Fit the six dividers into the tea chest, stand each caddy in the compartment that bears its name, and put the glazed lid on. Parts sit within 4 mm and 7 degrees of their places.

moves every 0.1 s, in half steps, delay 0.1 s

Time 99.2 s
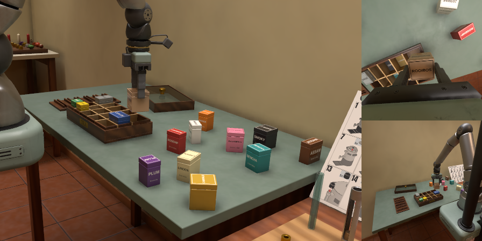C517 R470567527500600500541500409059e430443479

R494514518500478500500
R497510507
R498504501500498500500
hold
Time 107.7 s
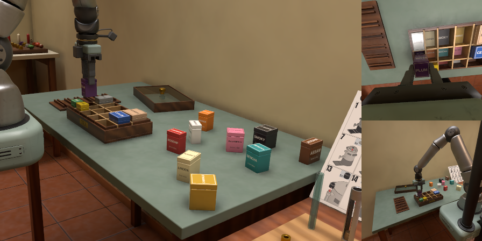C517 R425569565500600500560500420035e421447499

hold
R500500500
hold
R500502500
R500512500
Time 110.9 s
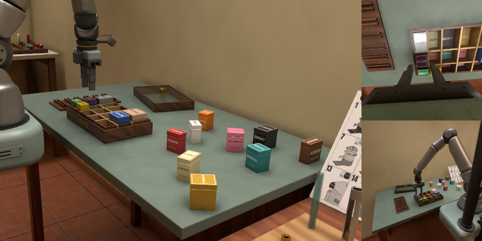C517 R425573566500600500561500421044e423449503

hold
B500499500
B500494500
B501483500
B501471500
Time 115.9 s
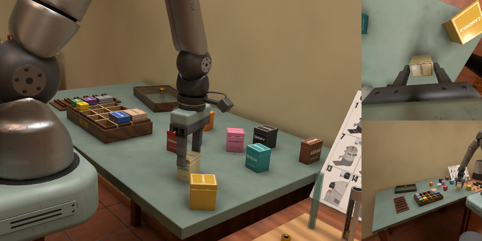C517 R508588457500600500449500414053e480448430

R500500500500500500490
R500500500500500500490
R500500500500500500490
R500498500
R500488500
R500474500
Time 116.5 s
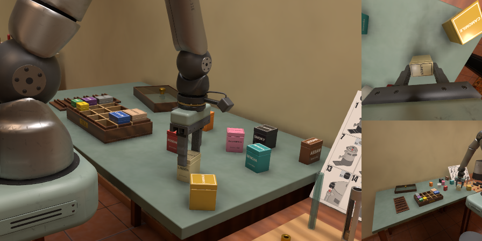C517 R508588457500600500449500414053e480448430

R500446500
R499420503500498500500
R493418511500490500500
R484432527498480501500
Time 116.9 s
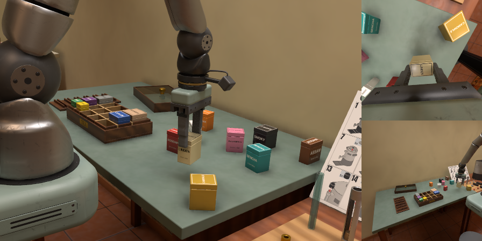C517 R508574457500600500451500413053e471442424

R466460556498460501500
R452486582501442502500
R442498600501430502500
R437500607500424500500
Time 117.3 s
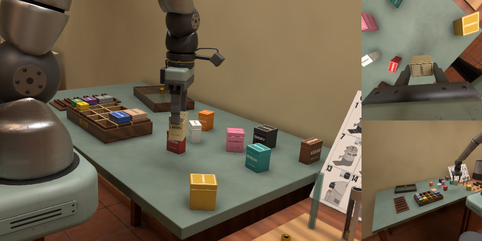C517 R500567471500600500484500401053e464440423

R434500609500420500500
R435500608501420502500
R435500608501422502500
R434500609503422501500e524530554
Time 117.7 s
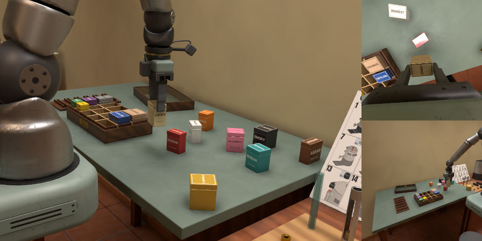C517 R485567496500600499544500410053e466443433

R434500609502422499500
R437500607502422499500
R435500608501422502500
R435500608501422502500
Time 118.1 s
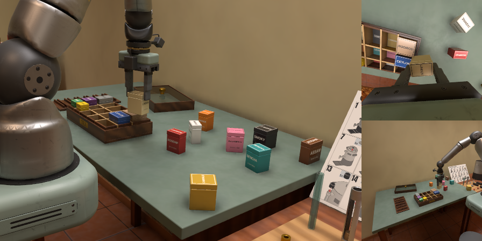C517 R470567520500600500588500452053e471451447

R436500610502422499500
R435500608502422499500
R435500608500422500500
R436500606500422500500e490578579
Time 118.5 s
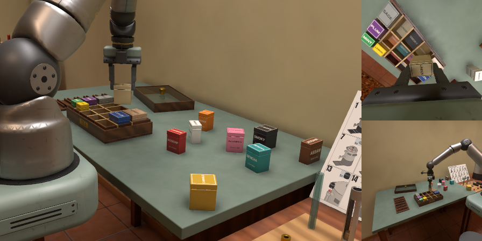C517 R456567544500600499599500511053e472464464

R441502595503430501500
R454504578503444501500
R469510549502464499500
R485514526502482499500
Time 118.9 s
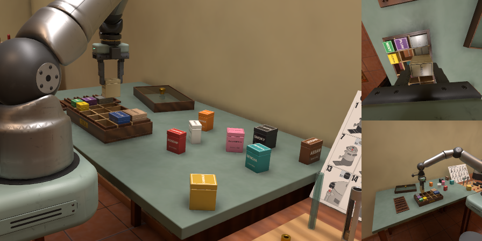C517 R445567562500600499584501554053e468480480

R496508509
hold
R500500500500500500500
hold
R502502499
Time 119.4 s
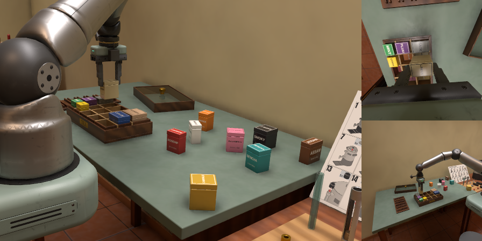C517 R443569566500600500580500561053e466484483

R502510499
R502522499
R500530500
R499534498
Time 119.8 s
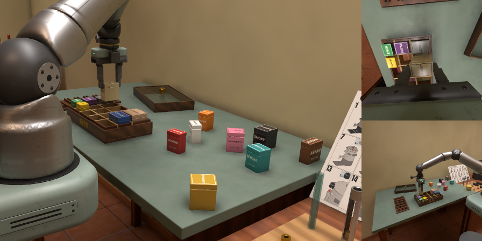C517 R443572566500600500580500561053e466485483

R499538498
R500540500
R500536500
R500532500
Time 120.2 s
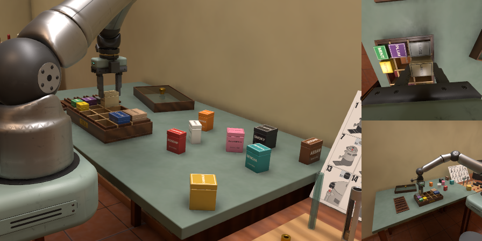C517 R443580565500600500580500561053e467488485

R500524500
R500514500
hold
hold
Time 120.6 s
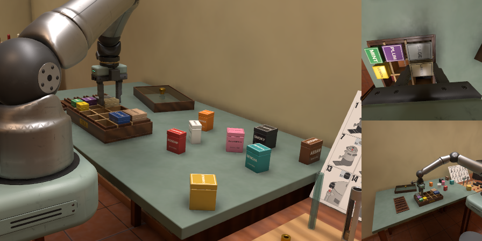C517 R443586565500600500580500560053e467491486

hold
R500500500500500500510
R500500500500500500509
hold
hold
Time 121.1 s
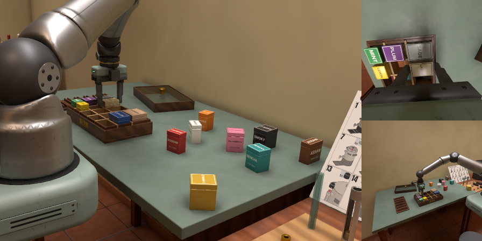C517 R443586565500600500580500560062e467491486

R500494500
R500480500
R505466497500502500500
R516454492500510500500e514476482
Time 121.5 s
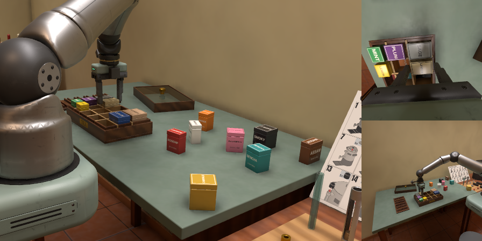C517 R443583565500600500580500560062e467490486

R541460479500524500512e527470472
R571480463500540500500
R591494453498554501500
R606500446498564501500
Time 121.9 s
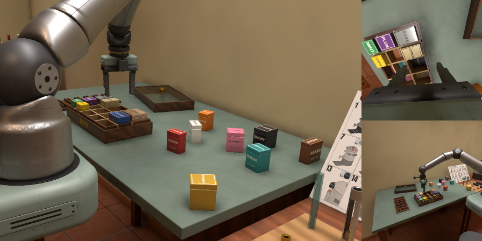C517 R455576559500600500592500540074e472483479

R611500443500566500500
R612500442500566500500
R612500442500568500500
R612500442500568500500
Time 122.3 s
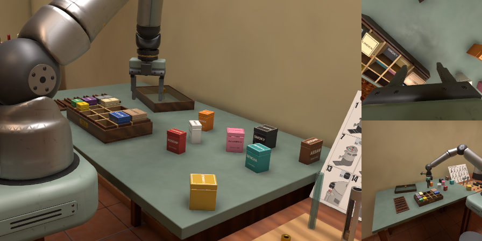C517 R479577547500600500599500489074e480475469

R612500442500566500500
R613500444500566500500e535490462
R612500442498566501500
R612500442498566501500
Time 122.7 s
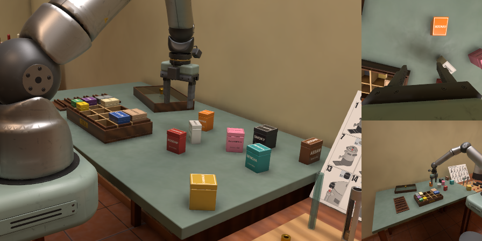C517 R501576536500600500584500447074e487471459

R611500443499566498500
R612500442499568498500
R613500444500566500500
R612502442500566500500
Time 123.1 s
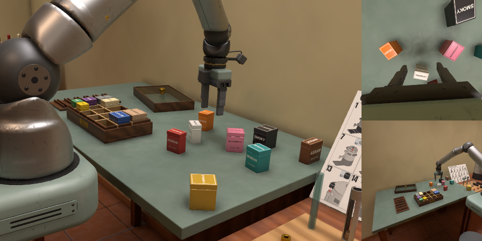C517 R527576523500600500546500411074e493470453

R611500443500566500500
R611500443500566500500e537526480
R612502442499566498500e538532481
R612502442499566498500
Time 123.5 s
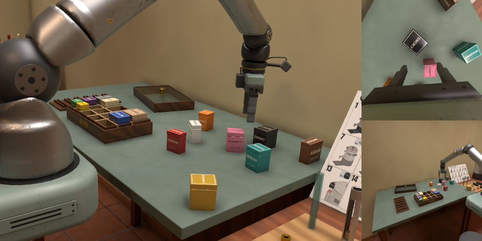C517 R555576508499600500489500401074e501475449

R611500443500566500500
R611500443500566500500
R606504446499562498500
R592508455499554498500
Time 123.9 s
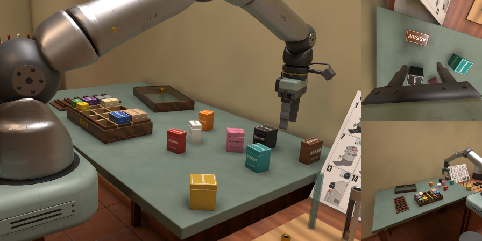C517 R580577496499600500442499419074e510486446

R566514466502540499500
R537520480502522499500
R516516492499510498500
hold
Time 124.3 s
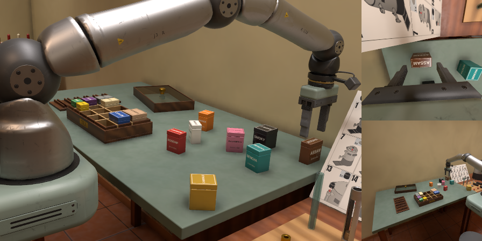C517 R592580489499600500423500437074e517498445

R500502500
hold
hold
R500514500
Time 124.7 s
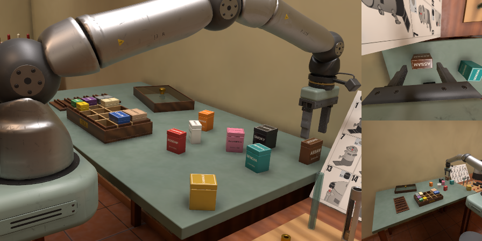C517 R593580489500600500422500437074e517499446

R500530500
R500538500
R500534500
R500522500
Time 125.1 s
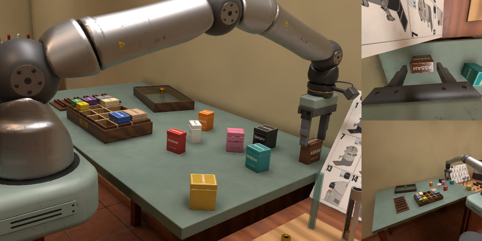C517 R593587489500600500422500437074e517502446

R500508500500502500460
R500500500500502500460
R500500500500500500460
R500500500500500500490
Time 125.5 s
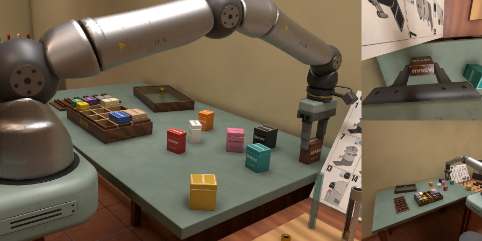C517 R593589489500600500422500437059e518503446

R500500500500500500490
R500500500500500500490
R500498500
R500488500
R500472500
R500444500
R498420501500498500500
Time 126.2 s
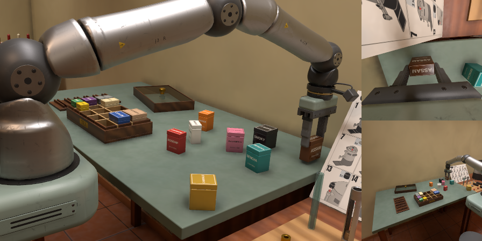C517 R593586489500600500422500438059e517501446

R488418503500488500500
R473432505500474500500
R449460508500452500500
R427484515501432502500e470428478
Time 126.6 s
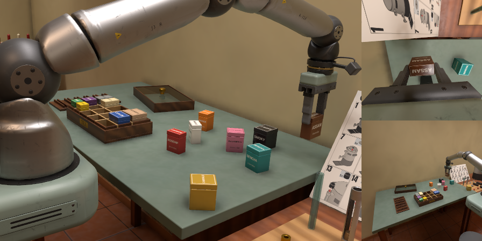C517 R591571490500600500426500432059e514491445

R410496518501418502500e468430475
R404498519500410500500e463434478
R399498520498408501500e465444482
R399500520498406501500e470452481
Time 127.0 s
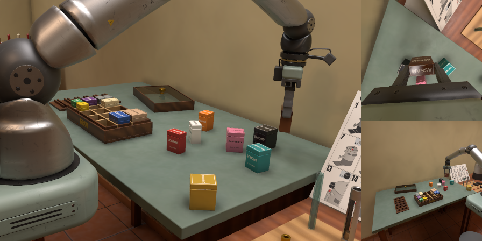C517 R571567493500600501482501402059e506475440

R401500519500406500500
R401498519501408502500
R400498522499408503500
R402500521498408501500
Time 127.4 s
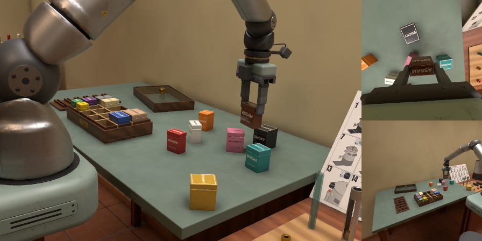C517 R549567498500600500552500414059e499465436

R402500521500408500500
R401500519501408502500
R401498519500408500500e488486488
R401498519500408500500
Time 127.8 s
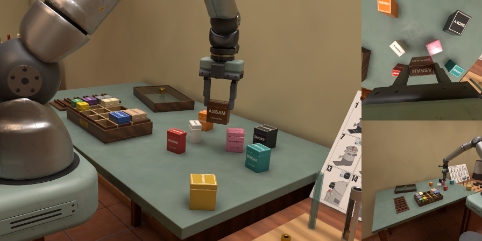C517 R526567502500600500595500470059e494459434

R402500521500408500500
R400500522498408501500
R401500519498408501500
R401500519501408502500
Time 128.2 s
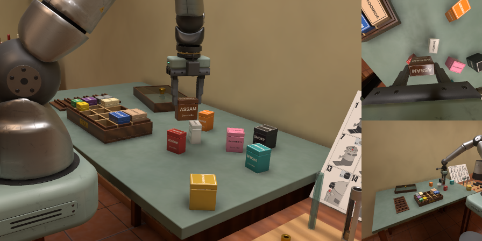C517 R504567507500600500592500540059e491457433

R401500519501408502500
R401500519500406500500e504510518
R399500520500408500500e508516524
R402498521500408500500
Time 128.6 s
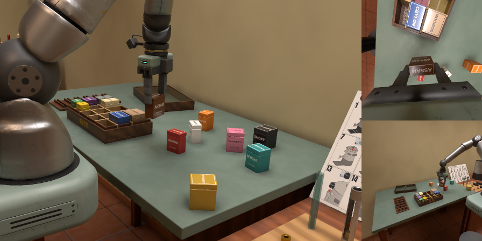C517 R482567511500600500541500591059e491458436

R402500521498408501500
R404500519501410502500
R414500518501420502500
R428502514500434500500
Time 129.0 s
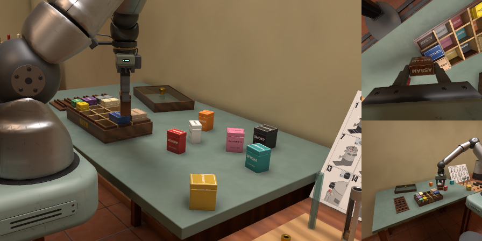C517 R460567515500600500472500596059e491462444

R452510511500456500500
R475514506501478502500
R491510501
hold
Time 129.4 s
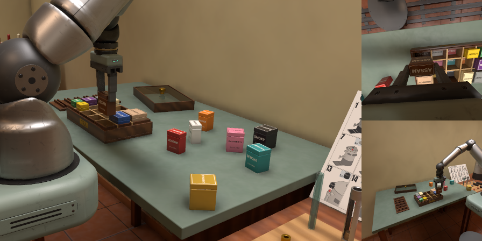C517 R449569518500600500440500580059e491466450

R500500500500500500500
hold
R500502500
R500512500
R501524502499498498500
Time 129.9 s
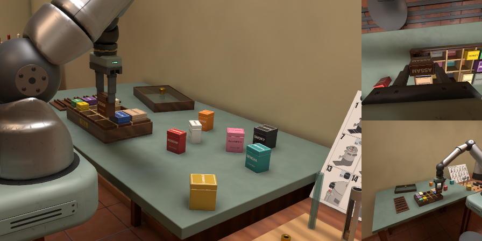C517 R448570517500600500439500579059e491466451

R501530502
R500534500e507518515
R499538498e509520515
R500538500
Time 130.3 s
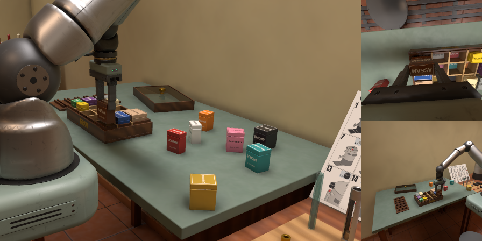C517 R448576518500600500438500579059e491469454

R500536500
R500532500
R500522500
R502514499
